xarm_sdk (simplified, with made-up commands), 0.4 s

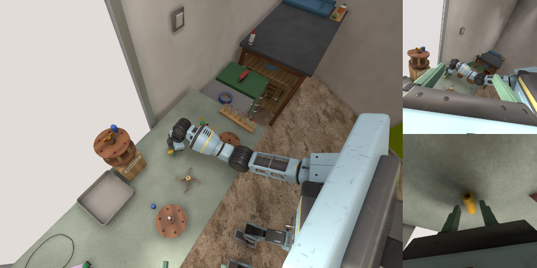R 681 -302 828, 24 22 -95, -66 75 0, 44. L 399 118 1297, 28 -95 -12, -95 -29 10, 110. Base. Camera 424 75 1757, 13 -50 -86, -94 -34 5
right.set_servo_cartesian([681.0, -302.1, 828.1, 179.7, 19.0, -139.0])
right.set_gripper_position(340)
left.set_servo_cartesian([398.8, 118.1, 1296.7, 139.4, -81.3, -32.8])
left.set_gripper_position(850)
base.move(0.0, 0.0, 0.0)

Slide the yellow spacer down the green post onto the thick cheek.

right.set_servo_cartesian([681.2, -303.0, 811.6, 179.8, 19.0, -138.9])
left.set_servo_cartesian([398.6, 118.1, 1296.9, 139.4, -81.3, -32.8])
